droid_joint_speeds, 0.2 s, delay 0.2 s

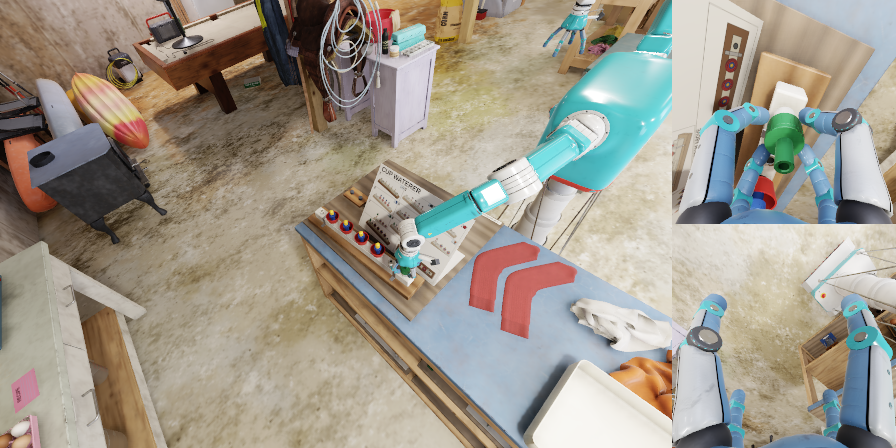R joints -5 127 23 118 131 -84 -54, 310 -374 1235, 1 1 -100, 1 100 1, 126, tips 0 -73 123, 72 0 123, 0 72 123, -72 0 123. L joints 20 103 -73 62 137 -54 -76, 202 790 945, 2 -1 -100, -90 44 -2, 42, tips 0 28 123, 28 0 123, 0 -28 123, -28 0 123. Torso joints 539. Base. Camera -77 1215 1849, 53 -34 -78, -67 -73 -14

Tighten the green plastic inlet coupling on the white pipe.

[-0.01, 0.00, 0.00, 0.00, 0.00, 0.01, 0.00, 0.00, 0.000, 0.000, 0.000, 0.000, 0.000, 0.000, 0.000, 0.000, 0.000, 0.000, 0.000, 0.000, 0.30, 0.00, -0.36, 0.01, 0.03, 0.04, 2.22, 0.66, 0.000, 0.000, 0.000, 0.000, 0.000, 0.000, 0.000, 0.000, 0.000, 0.000, 0.000, 0.000, 0.003, 0.000, 0.000, 0.00]
